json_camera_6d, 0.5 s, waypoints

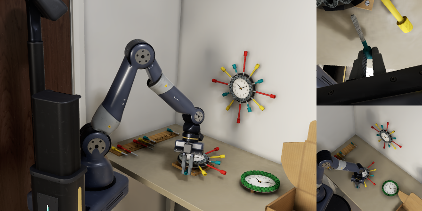R 112 261 1634, -12 99 2, 96 12 -25, 14. Camera 1607, 4 -95 -31
{"arm": {"position": [0.112, 0.261, 1.634], "rotation": [0.248, 0.015, 0.969, 0.961, 0.122, -0.248], "gripper": 0.014}}

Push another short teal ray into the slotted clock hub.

{"arm": {"position": [0.114, 0.263, 1.643], "rotation": [0.248, 0.015, 0.969, 0.961, 0.122, -0.248], "gripper": 0.009}}
